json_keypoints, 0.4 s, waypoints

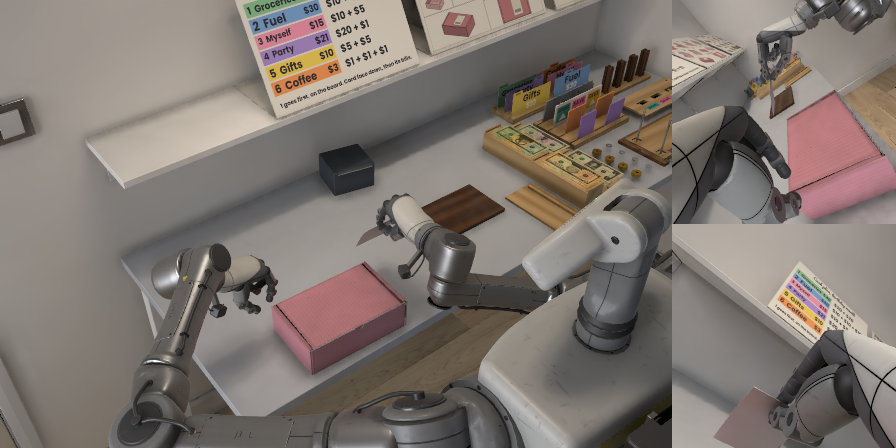R 691 -141 202, 71 -5 -71, 71 -5 71, 0, tips 17 43 133, 18 55 135, 7 48 68, -11 46 60. L 678 165 153, 5 -24 -97, -18 95 -25, 7, tips 16 -34 133, 17 -68 134, 7 -47 79, -11 -43 70. Base. Camera -282 588 1198, 65 -41 -63, -55 -83 -3
{"right": {"points": [606.7, -134.6, 287.0, 684.3, -140.3, 195.1, 698.4, -141.3, 209.3], "thumb": [17.3, 42.5, 133.2], "index": [18.1, 55.0, 134.8], "middle": [6.9, 48.3, 67.9], "ring": [-10.9, 46.4, 60.3]}, "left": {"points": [672.0, 194.4, 268.8, 675.2, 178.1, 149.2, 680.1, 152.2, 156.0], "thumb": [16.0, -34.2, 133.0], "index": [17.2, -67.8, 134.0], "middle": [7.0, -47.3, 79.4], "ring": [-10.8, -43.4, 69.9]}, "base": [0.0, 0.0, 0.000]}

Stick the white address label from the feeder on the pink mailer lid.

{"right": {"points": [562.9, -44.8, 286.5, 640.6, -45.7, 194.5, 654.7, -45.9, 208.6], "thumb": [16.3, 48.5, 131.2], "index": [19.4, 49.7, 133.0], "middle": [6.9, 48.3, 68.2], "ring": [-10.9, 45.8, 60.5]}, "left": {"points": [671.7, 194.0, 269.2, 674.3, 183.3, 148.3, 680.5, 148.2, 157.1], "thumb": [14.6, -27.5, 134.1], "index": [16.1, -73.6, 135.2], "middle": [7.0, -47.1, 80.6], "ring": [-10.8, -43.4, 71.4]}, "base": [0.0, -0.1, 0.000]}
